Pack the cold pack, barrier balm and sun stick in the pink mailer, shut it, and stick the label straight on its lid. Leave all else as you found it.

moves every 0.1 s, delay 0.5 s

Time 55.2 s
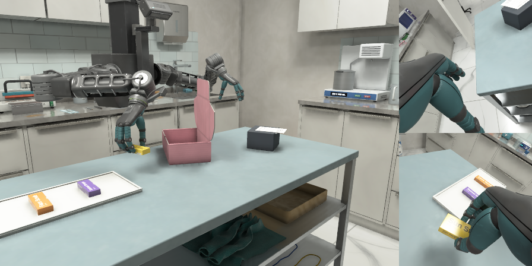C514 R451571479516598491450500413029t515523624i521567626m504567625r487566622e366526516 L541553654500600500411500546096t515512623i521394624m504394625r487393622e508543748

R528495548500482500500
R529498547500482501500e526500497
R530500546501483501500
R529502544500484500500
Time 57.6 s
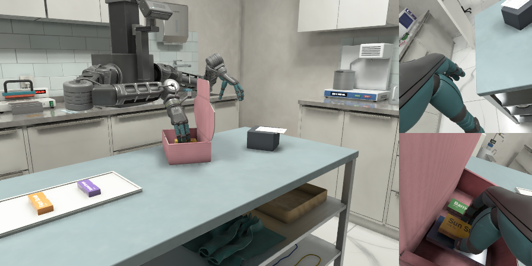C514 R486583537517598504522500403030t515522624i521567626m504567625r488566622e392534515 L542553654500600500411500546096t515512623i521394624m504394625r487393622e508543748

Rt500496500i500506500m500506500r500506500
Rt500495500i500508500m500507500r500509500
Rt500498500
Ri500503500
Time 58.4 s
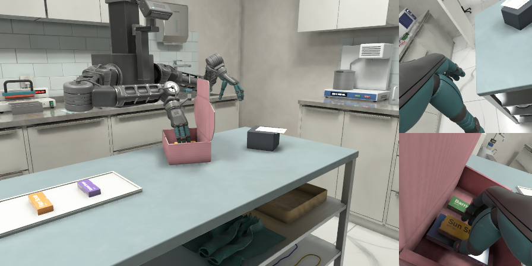C514 R486584537517598504522500403042t515517625i521574626m504574625r488574622e392534515 L541553654500600500411500546096t515512623i521394624m504394625r487393622e508543748

R500479500500499500500t500506500i500494500m500496501r500495500 L495498491498506500500
R500465497500497500500 L491497485496511500500t500487501i500513501m500512500r500511500
R500456493500494501500i500494500m500495500r500495500 L488496480495514500500t500488500i500511500m500512500r500512500
R500457485500489501500i500498500m500498500r500496500 L486495476494517500500t500488500i500511500m500512500r500512500
R500465478500483501500t500505499i500496499m500498499e476483498 L484495474493518500500t500488500i500510500m500512500r500512500
R500473474500480501500t500503500i500498500m500498500 L483495475493519500500t500489500i500511500m500512500r500512500
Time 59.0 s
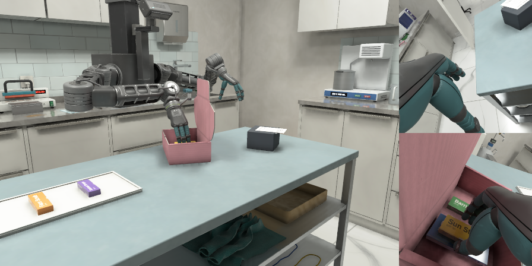C514 R486583537517598504522500403043t515517625i521576626m504575625r488576622e392534515 L541553653500600499412501547096t515510624i521397625m504396625r488396622e508543748

R501475475500479501500t500504499i500496499m500498499 L481495475493519500500t500490500i500511500m500511500r500511500
R503477475500479501500t500499500i500501500m501500500 L481495476493519500500t500492500i500505500m500505500r500505500
R504477474500479500500t500499500i500501500m500499500 L481494476493518500500t500498500i500504500m500504500r500504500
R505477474500479500500 L480495476493518500500t500501500m500501500
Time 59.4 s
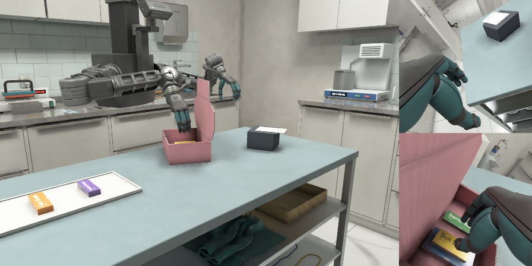C514 R486567535516599505531500405032t515523625i521570626m504570625r488570622e389529514 L537552645500600493422504563065t515493625i521414626m504413625r488413622e509545746

R506478474500479500500 L479495476493518500500t500495499i500506499m500503499
R508478474500479499500 L478495477493519500500t500498500i500501500m500501500
R509479474499479499500 L478495477493519500500t500493499i500504499m500502499
R511479475499479499500 L478495477493519500500t500501500i500498500m500499500
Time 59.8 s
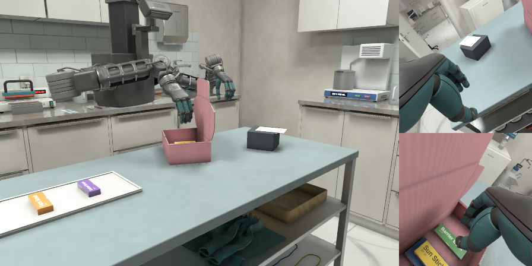C514 R487557524512599509557501418026t515527624i521566625m504568625r488569622e380524514 L529550635497599484442511580040t515481625i521426626m504426625r488425622e510548743

R513481476499479499500 L478495477493518501500
R516481477499479499500 L478495476493518501500
R518483479499480499500 L478495476494519500500
R521485483499480499500 L480494476494519500500
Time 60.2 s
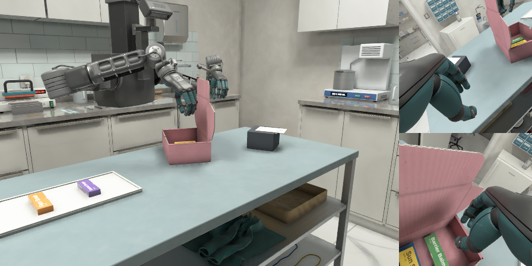C514 R490546512509599513580501440028t515525624i521568625m504568625r488569622e378523514 L519547624491596475467521592034t515478624i521429625m504428625r488427622e512553735

R523489487499479499500e536494503 L481494476493518500500
R524493493499479500500e537493505 L482495475493518500500
R523497498499479501500 L482495475493519500500
R521500502499480501500 L484494474493519500500
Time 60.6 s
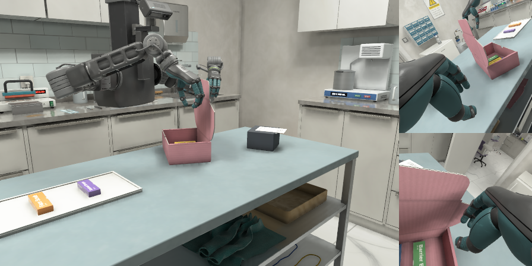C514 R495538503506599514594499466028t515525624i521568625m504568625r488569622e386522514 L510545614483594469492530595036t515478624i521428625m504428625r488427622e513557726

R517502504499482501500 L486494473493518500500
R512502504499486501500 L489493472493518500500
R507502503499490500500 L491493471493518500500
R503501501499494500500 L493493470493518500500
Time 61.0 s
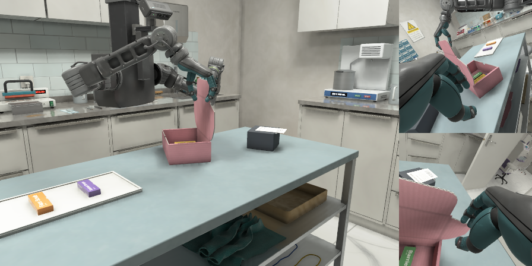C514 R503534498503599515600498491028t515525624i521568625m504568625r488569622e398520515 L503543605476591467514537592036t515479624i521428625m504428625r488427622e514559716

L495494469493518500500
R500500500500500500500 L499494469493518500500
L502493468493518499500
L503493469494518499500
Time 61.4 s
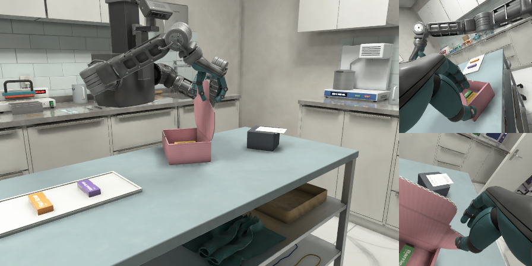C514 R510535499498599514599500517028t515525624i521568625m504568625r488569622e411519518 L497540594467588465537546581036t515479624i521428625m504428625r488427622e514561701

L503494472494516500500
L504496478495512500500
L503497485497508500500
R500500501 L501498493499504499500
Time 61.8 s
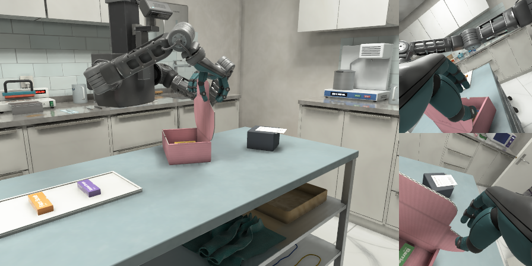C514 R511535500497599514598500522028t515525624i521568625m504568625r488569622e413518519 L494537581458585467556553564036t515479624i521428625m504428625r488427622e512558683

hold
L501501500500500500500
hold
L500500500
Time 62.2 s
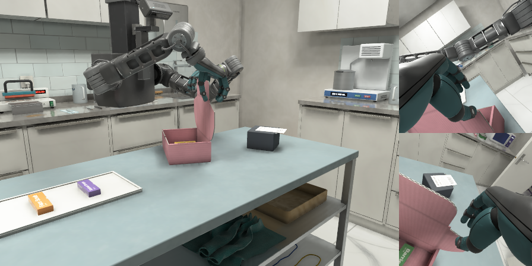C514 R511535500497599514598500521028t515525624i521568625m504568625r488569622e413519519 L495535569451582470569557543036t515479624i521428625m504428625r488427622e508548664

hold
R499505499 L499505499
R499510499t500504500i500495500m500495500r500495500 L499511497
R499516499 L498518497
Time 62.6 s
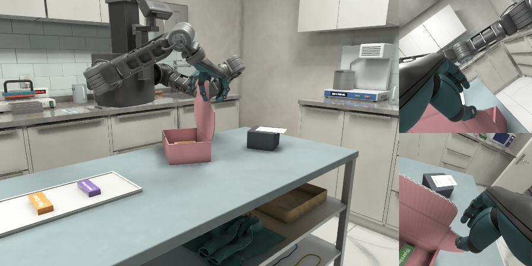C514 R511535500497599514598500521028t515525624i521568625m504568625r488569622e413519519 L495534568451582471571557542036t515479624i521428625m504428625r488427622e508547663

R499519499t500504500i500495500m500495500r500495500 L499522499t500496500i500504500m500504500r500505500
R499520499t500504500i500495500m500495500r500495500 L500523500
R500519500i500495500m500495500r500495500 L500521500t500496500i500504500m500504500r500505500e500508505
R501516500t500503500i500495500m500495500r500495500 L500518500t500497500i500504500m500504500r500504500
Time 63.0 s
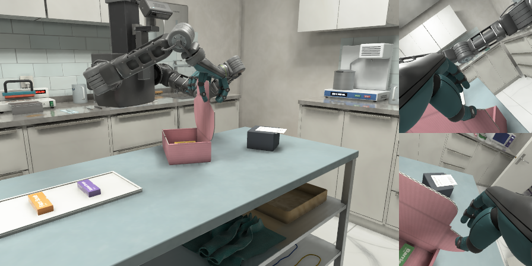C514 R511536500497599514598500521027t515525624i521568625m504568625r488569622e413519519 L495536568450582471571557542036t515479624i521428625m504428625r488427622e507547663

R500513500t500504500i500495500m500495500r500495500 L500515501500499500500t500497500i500504500m500504500
R499507500500504500500i500495500m500495500r500495500 L498509500500495500500t500497500
R497502500500508500500t500504500i500494500m500495500r500495500 L495503499500489500500t500497500m500501500
R496501500500511500500t500504500i500494500m501500500r500494500e484497495 L493501499500484500500t501486496i500508498m500503499
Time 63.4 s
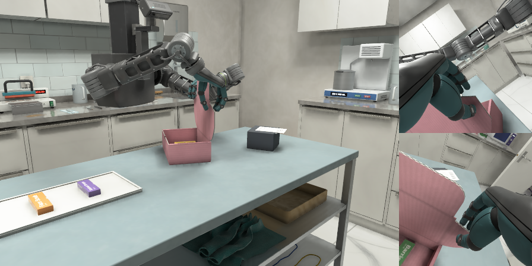C514 R510544499497599514598500521016t515531624i521561626m504561625r488562622e411522518 L495544567450582471570558542029t515475624i521431625m504431625r488432622e506551664

R495501500500513500500t499504500e483497495 L492501499500481500500t502480494i500511497m500505499r500503499
R495500500500514500500t499504500r500499499 L492500498500481500500m500505498
R495500500500514500500t500507498i499493498m500496499r500497499 L492500497500480500500t502486496i500506498m500504499
R495500501500514500500t503521491i499486494m500492497r500495498 L492500496500480500500t501494499i500501500m500502500r500503499
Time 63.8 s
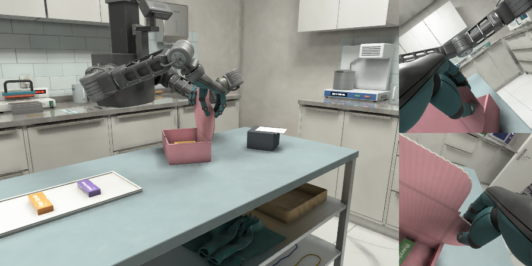C514 R510548499498599514598500518006t516535624i521555626m504555626r488556622e409525518 L494549567452582469569557545022t515472624i521435625m504435625r488435622e506555667

R495500501500514500500t505533482i498478489m500488494r501493497 L492500496500480500500t500499500i500499501m500501501r500502499
R495500502500514500500t506536480i498478489r501491496 L493500496499480501500t500502501i500497502m500500501
R496500503500514500500t506536480i497478489m501490495 L493500495499480501500t499504501i500497501m500499500r500501500
R496500503501515500500 L494501495500480500500t499504501i500497501
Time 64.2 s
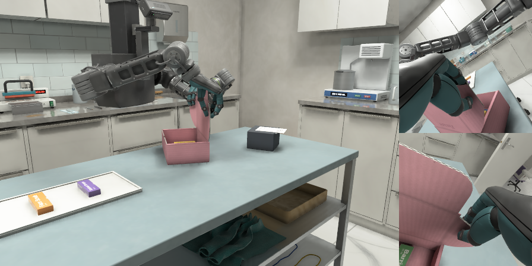C514 R509548499500599514600500500002t515537625i521552626m505556626r488554622e403524516 L492549566462582458556557561004t516461621i521445623m504439623r488434622e507562676

R496500503501516500500i498477488 L493501494500480500500t500504501i500497500m500498500r500501500
R496500504500517500500 L494501494500480500500t500503501
R496500504500518500500 L494501493500481500500m500499501
R496500504500519500500 L495501492500481500500t501501501i500498501
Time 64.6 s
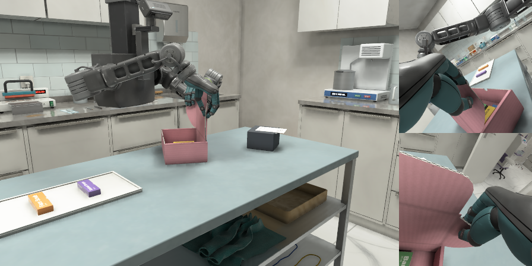C514 R507548499503599513598500481000t514539624i521550626m504552624r487553622e397524515 L489549564475582449536557574006t516462622i521443624m504440625r487434621e508566683

R496500504500520500500 L496501492500480500500
R496500505500520500500 L497500492500480500500t501500500
R497500505500520500500 L497500491499481500500
R498500505500520501500e504496501 L497500491499484500500
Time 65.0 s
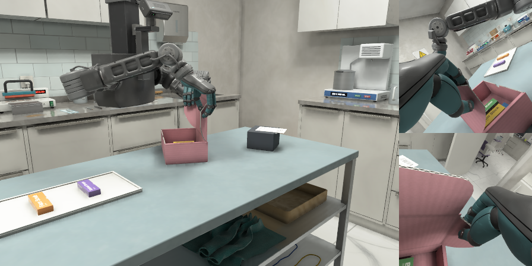C514 R505548500506599512590500456000t515539624i521550626m505551624r487552622e393524514 L487549561492582444512557581015t515469624i521440624m504438625r488434622e507568685

R498500506501520501500e507494501 L498501491500487500500t500499500i500498500m500498500
R498500506501520500500 L500501491501489500500
R498500506500520500500 L500501491501490500500
R499500506500520501500 L500501491500491500500t500498499
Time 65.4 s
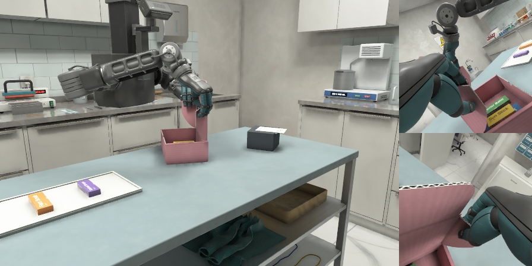C514 R504548501510599510577499436000t515539624i521551626m505551624r487551622e391524514 L486549559505582443492557582018t515471625i521438625m504438625r488434622e503572681

R500500506500519501500 L500501491500491500500
R500500506500520501500 L502501491500491500500t501497499e497495487
R499500506500519500500 L501500491500491500500e501491488
R500500506500518500500 L502500492500492499500e503490490
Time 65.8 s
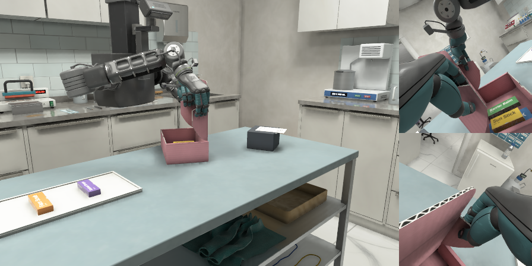C514 R503548503512599508556499417000t515539624i521551626m505551624r487551622e393522514 L486549555515582445478557579021t515472625i521436625m504436625r487435622e497574675

R500500505501514501500 L501500494500493499500t501497500e502491491
R500500504501509501500 L501500496
Lt502496500
hold
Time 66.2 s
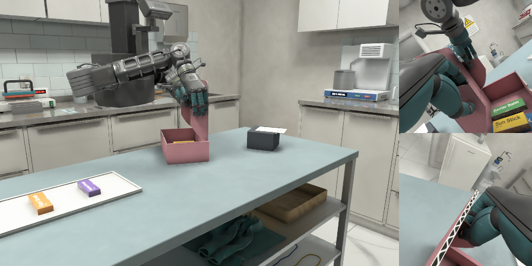C514 R502548505513599504531499405000t515539624i521551626m505551624r487551622e399522515 L486549552522582447468557575021t514472624i521436625m504436625r487435622e494574669

hold
R495501500501502496500i497475487r502494497 L495503499501500496500e506492500
R490503500503505491500 L490505497502500490500r500501500e512483498
R484505499505508486500 L487507496503500486500e514478496
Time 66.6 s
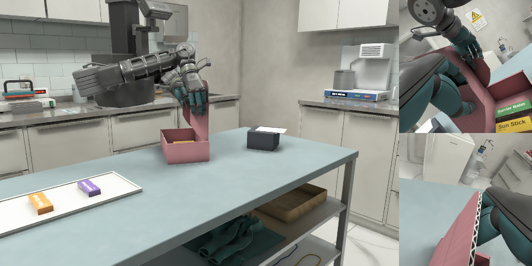C514 R502548506514599502514500401000t516539624i521551626m505551624r487550621e403521516 L487549550527582449462557573021t514472625i521436625m504436625r488435621e495571666

R482507498506508484500 L485509496504500484500e513476493
R481509497506506482500r501495498 L484511496504500482500t501498499e512471490
R481511497505504482500 L484513497505500481500e505480489
R481513496505502481500 L485514497505500481500e497491489
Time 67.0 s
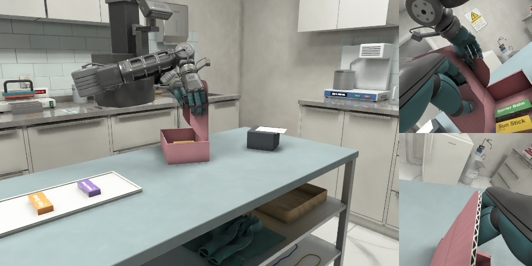C514 R501548506518598502512500401000t516539624i521551626m505551624r487550621e402522516 L486550550530581450465558573019t515470625i521436625m504436625r488435621e496570666

R482515496505501480500 L485516497505500481500
R483517496505500480500 L486517497505500480500r500499500
R485518497505500481500 L488517497505500480500t500499500
R487517497505500483500 L490516497504500482500t501500500
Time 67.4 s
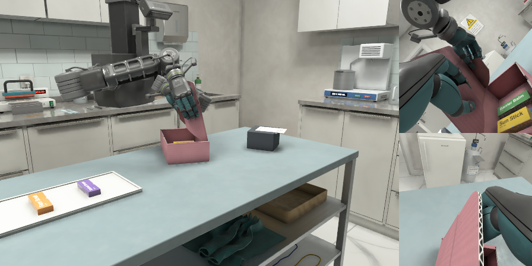C514 R495550505541591507503506400000t516539624i521551626m506551624r488550621e388525514 L481553548549574454479561576019t515470624i521436625m504436625r488436621e501560663

R490515498504500485500 L492513498503500486500t500501500
R495510499502499491500 L496508499502500492500
hold
Lt500498500
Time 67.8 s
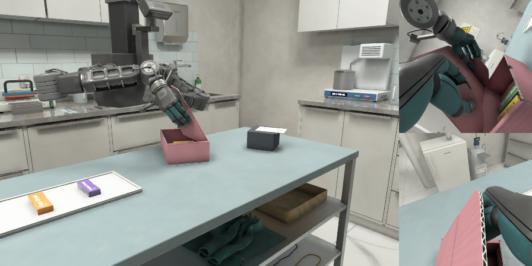C514 R489555504564576511504511401000t516539624i521550626m506551624r488550621e369526515 L476559547568561459496559581018t516469624i521436625m504436625r488435621e499557659

hold
hold
hold
R501502500501500500500 L493500502t500504500i500494500m500494500r500494500e496506500
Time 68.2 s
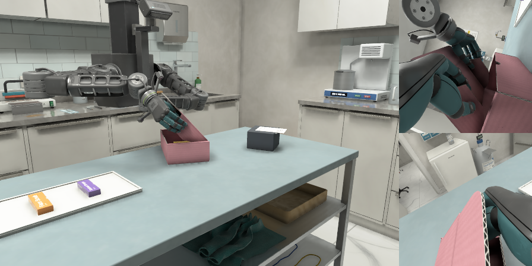C514 R486559503576563515507514401000t516539624i521551626m506551624r488550621e357524519 L473563547577550461505556583021t515472624i521436625m504436625r488435621e497556655

R500503500 L486500504t499519500i500482500m500484500r500484500e491514500
R500503500500500499500 L479500507500501500500t500534498i500471500m500471500r500476501e489514498
R500503501500500499500 L477500509500502500500t501542496i500468500m500464500r500466500
R500503500500500498500 L481498517500505501500t501536493i500477499m500475500
R500504500501500498500t505536480m499492496 L488497526500508503500t500513497m500486499r500484499
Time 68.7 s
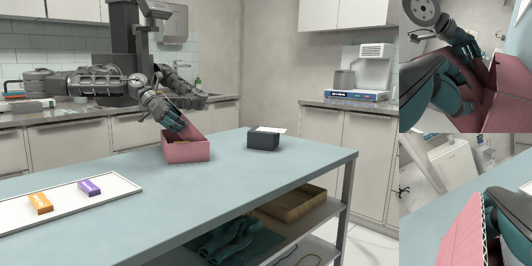C514 R486559503576563515507514401000t516539624i521551626m506551624r488550621e356524519 L473563547577550461505556583021t515471624i521436625m504436625r488435621e497556655

R499505500501500498500 L496495535500512505500t500498501i500495499r500494499
R499504500501500498500 L501493538499515506500e531499542
R499505500501500498500m501493497 L508489534499517507500t500495502e534492548
R499505500501500497500 L515485527500517507500
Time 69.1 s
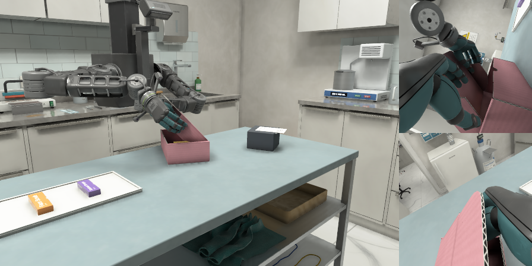C514 R486559503577562515507515401000t516539624i521551626m506551624r488550622e356524519 L466563549577550460506556583080t515503624i521408626m504408626r487410623e494560655

R499505500501500497500 L524480517500517507500
R499505500501500497500 L530478510499517507500
R499505500501500497500 L533477506499517507500
R499505500500500497500 L533480503499517507500
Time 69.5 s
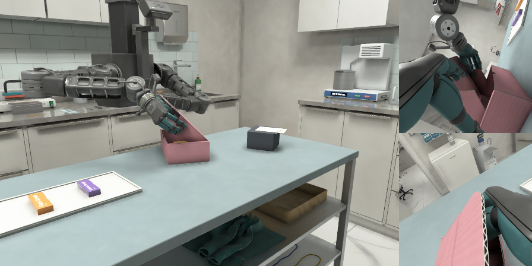C514 R485560503579559515508515401000t516539624i521551626m504551624r488550621e354524520 L463561561566554449516557581096t515515622i521395625m504394625r487393622e502561667

R499505500500500498500 L533487495499517507500
R500504500501500498500 L533496487499517507500
R500504500 L531507475499517506500
R500503500500500499500 L529517467499516506500
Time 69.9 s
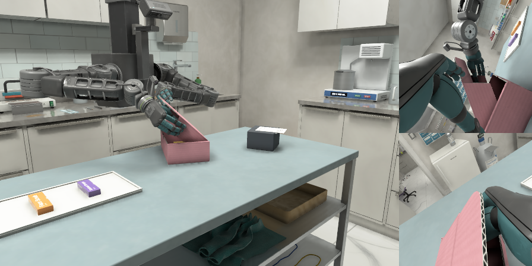C514 R484561503582555516508516402000t516539624i521551626m505551625r488550621e353523520 L470554568547559434529560575096t516512623i521394624m504394625r487393621e515555687

R500503500500500499500 L527523462499515506500
Rt504528487i497481491m500494497r500496498 L526524462499514506500
Rt501510497i499493498m500498499r500499499 L521521467499512505500
R501502499t500499500i500501500m500501500r500501500 L515518474500510504500
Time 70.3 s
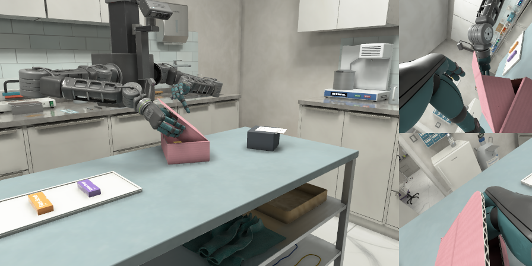C514 R484562503584552516509517402000t516539624i521551626m505551625r488550622e351523521 L484549565521562425542564565096t516512623i521394624m504394625r487393621e521540700

Rt500497500i500503500m500503500r500503500 L505516481500506502500
Rt500496499i500506500m500505500r500505500 L497513486500503501500
R501502500t499489499i500518499m500513500r500513500 L490513491
R500501498t499489500i499517499r500511499 L490510494
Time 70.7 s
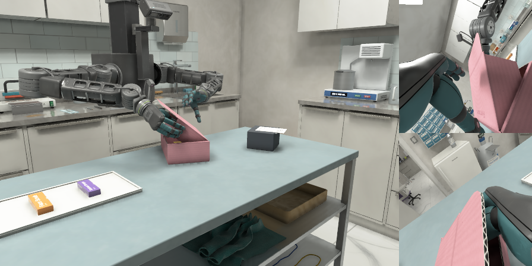C514 R484562503585551516509517402000t516539624i522551626m505551625r488550622e351523521 L494557552503562422548568556096t516512623i521394624m504394625r487393621e521532690

Rt499495500i499511499m499509500 L492507496
R500499499500500499500i500502500m499503500r500506499
Rt500503500r500503500 Li501503501
Rr500501501
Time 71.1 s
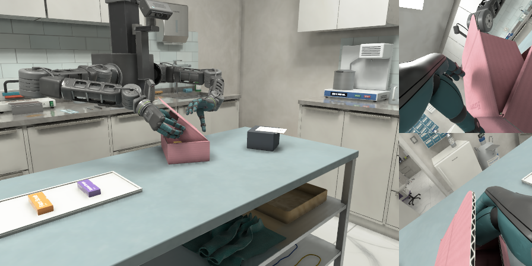C514 R484563503585551517509517402003t516535624i522552626m505554625r488554622e351523521 L496563543492562422551570550096t515512623i521394624m504394625r487393621e518530679

Ri500499500r500498501 Li502504502
hold
Li502505502
hold
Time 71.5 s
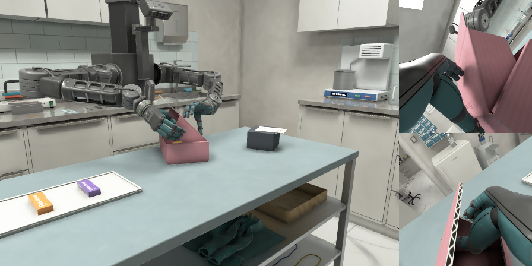C514 R484563502585550517509517402025t515527624i521567625m504566625r488566621e351523521 L494566541492561422550570550096t515512623i520392623m504394625r487393621e517532677

R500500499 Li502505501
R500500498
R496498498
R489495497 Li502504501
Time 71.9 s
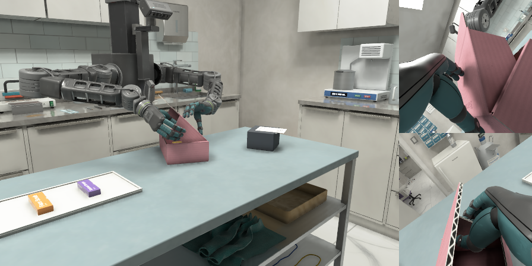C514 R484563502585550517509517402022t515529624i521565625m504566625r488566622e351523521 L494566541492561422550570550096t515512623i520393623m504394625r487393621e517532677

R480492495 Li502506502
R473489494 Li501508503
R470485496498497502500t500503500i500496500m500496500r500494500 Li501510503
R471481499496492504500e471487519
R473477502494487506500i500496500m500496500r500494500e472488520 Li501508502
